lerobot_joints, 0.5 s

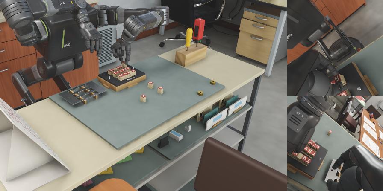R joints 144 29 -88 134 93 -91 106, 369 -52 163, 0 0 -100, 100 0 0, 14, tips 15 26 124, 16 68 126, 6 43 74, -10 40 66, -22 39 60. L joints 114 29 -86 102 128 -103 -101, 404 96 83, 14 0 -99, 99 0 14, 6, tips 15 -32 124, 16 -60 125, 7 -45 63, -10 -42 56, -22 -41 51. Torso joints 125. Base. Camera 1498 -897 793, -59 62 -52, 70 71 4
{"right_j1.pos": 143.9, "right_j2.pos": 28.9, "right_j3.pos": -88.4, "right_j4.pos": 134.4, "right_j5.pos": 92.7, "right_j6.pos": -90.7, "right_j7.pos": 105.7, "right_grip.pos": 15, "right_thumb_x.pos": 15.0, "right_thumb_y.pos": 26.0, "right_thumb_z.pos": 124.0, "right_index_x.pos": 15.8, "right_index_y.pos": 67.8, "right_index_z.pos": 125.8, "right_middle_x.pos": 6.1, "right_middle_y.pos": 43.3, "right_middle_z.pos": 74.1, "right_ring_x.pos": -9.5, "right_ring_y.pos": 40.3, "right_ring_z.pos": 66.0, "right_little_x.pos": -21.6, "right_little_y.pos": 38.9, "right_little_z.pos": 59.7, "left_j1.pos": 114.0, "left_j2.pos": 28.9, "left_j3.pos": -85.9, "left_j4.pos": 101.9, "left_j5.pos": 128.2, "left_j6.pos": -103.4, "left_j7.pos": -100.8, "left_grip.pos": 6, "left_thumb_x.pos": 15.0, "left_thumb_y.pos": -31.6, "left_thumb_z.pos": 123.8, "left_index_x.pos": 15.6, "left_index_y.pos": -60.1, "left_index_z.pos": 124.8, "left_middle_x.pos": 6.6, "left_middle_y.pos": -44.8, "left_middle_z.pos": 62.9, "left_ring_x.pos": -10.4, "left_ring_y.pos": -42.2, "left_ring_z.pos": 56.1, "left_little_x.pos": -21.6, "left_little_y.pos": -41.2, "left_little_z.pos": 51.1, "t1.pos": 124.8, "forward.pos": 0.0, "left.pos": 0.0, "turn_left.pos": 0.0}

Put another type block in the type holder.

{"right_j1.pos": 143.9, "right_j2.pos": 28.9, "right_j3.pos": -88.4, "right_j4.pos": 134.4, "right_j5.pos": 92.8, "right_j6.pos": -90.7, "right_j7.pos": 105.7, "right_grip.pos": 15, "right_thumb_x.pos": 14.8, "right_thumb_y.pos": 25.9, "right_thumb_z.pos": 124.0, "right_index_x.pos": 16.3, "right_index_y.pos": 68.1, "right_index_z.pos": 125.8, "right_middle_x.pos": 5.7, "right_middle_y.pos": 43.8, "right_middle_z.pos": 73.6, "right_ring_x.pos": -9.5, "right_ring_y.pos": 40.3, "right_ring_z.pos": 66.1, "right_little_x.pos": -21.4, "right_little_y.pos": 38.9, "right_little_z.pos": 59.8, "left_j1.pos": 113.3, "left_j2.pos": 27.7, "left_j3.pos": -85.8, "left_j4.pos": 100.9, "left_j5.pos": 128.2, "left_j6.pos": -103.1, "left_j7.pos": -100.8, "left_grip.pos": 0, "left_thumb_x.pos": 16.8, "left_thumb_y.pos": -45.7, "left_thumb_z.pos": 119.2, "left_index_x.pos": 17.6, "left_index_y.pos": -46.2, "left_index_z.pos": 119.9, "left_middle_x.pos": 6.6, "left_middle_y.pos": -44.9, "left_middle_z.pos": 62.9, "left_ring_x.pos": -10.6, "left_ring_y.pos": -42.4, "left_ring_z.pos": 55.7, "left_little_x.pos": -21.2, "left_little_y.pos": -41.1, "left_little_z.pos": 51.2, "t1.pos": 124.8, "forward.pos": 0.0, "left.pos": 0.0, "turn_left.pos": 0.0}
